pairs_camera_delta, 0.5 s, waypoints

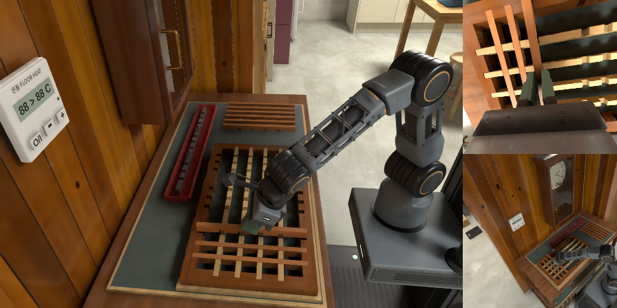R 46 170 816, -39 70 59, 11 -61 79, 11. Camera 1488, -3 -80 -61

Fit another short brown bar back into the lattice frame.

position x=+2 y=+6 z=+6 rotation rx=-0.1 ry=-0.1 rz=+0.6 grip=-11
